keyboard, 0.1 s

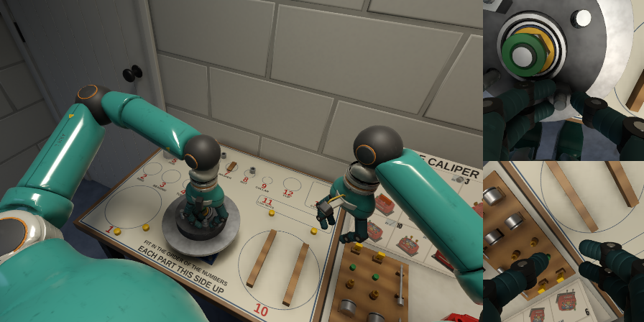R 233 499 333, 0 100 -1, -53 1 85, 28, tips 0 -23 145, 12 22 146, -12 22 146. L -63 578 399, -1 100 0, 97 1 -23, 14, tips 0 15 145, 12 -15 146, -12 -16 146. Base. Camera 710, 3 67 74, 100 -5 0

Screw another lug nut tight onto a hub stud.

L> r1 x1 thumb 0 3 1 index 0 -2 1 middle 0 -3 1
